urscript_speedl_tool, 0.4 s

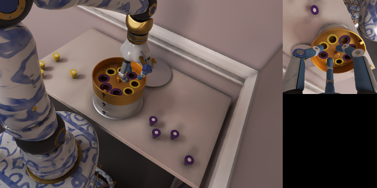R 35 476 477, 1 100 1, -99 0 15, 37, tips 0 -27 147, 23 13 147, -23 13 147. Base. Camera 664, 11 77 63, 99 -14 0

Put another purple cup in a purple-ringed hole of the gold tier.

speedl(in_tool([0.099, -0.171, 0.056, 0.00, 0.00, 0.03]), a=5)
rq_move(178)
set_thumb([0.000, 0.000, 0.000])
set_index([0.000, 0.000, 0.000])
set_middle([0.000, 0.000, 0.000])
set_base([0.000, 0.000, 0.000])
